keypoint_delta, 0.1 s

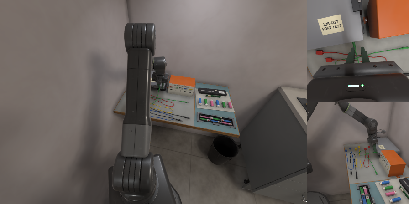R 55 632 779, 7 97 21, 95 0 -32, 18. Camera 1516, 0 72 70, 100 0 0

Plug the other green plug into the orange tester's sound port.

R522492490512500502511500480
